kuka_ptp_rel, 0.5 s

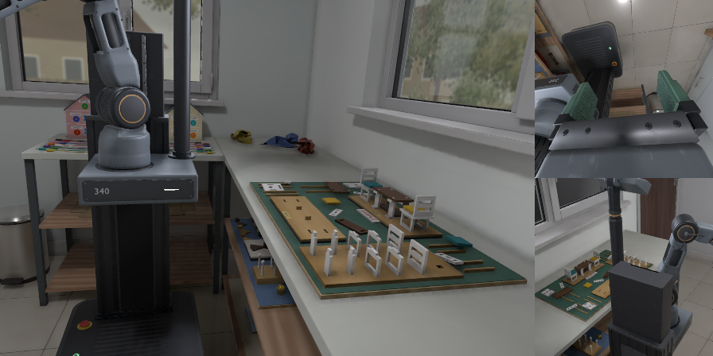R joints 60 6 117 0 57 -60, 245 -322 237, 0 0 -100, 0 -100 0, 94. Torso joints 465. Base. Camera 1182 95 372, -93 28 -26, 27 96 6

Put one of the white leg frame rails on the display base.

PTP_REL {A1 0.20, A2 -0.16, A3 0.13, A4 0.08, A5 -0.01, A6 -0.24}
SET_base({forward 136.7, left 0.1, turn_left 0.05})
